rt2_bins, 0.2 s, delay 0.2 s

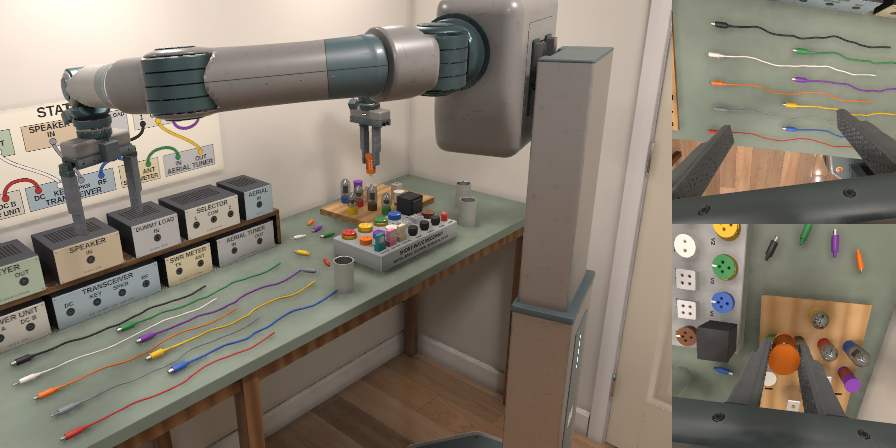R 546 -409 1031, 0 -2 -100, 96 -26 0, 32. L 653 501 1142, 0 0 -100, 0 -100 0, 128. Base. Camera -340 1255 1577, 49 -79 -37, -86 -51 -3

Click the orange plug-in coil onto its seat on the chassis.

0 128 128 128 128 128 128 255 128 128 128 128 128 128 0 128 128 128
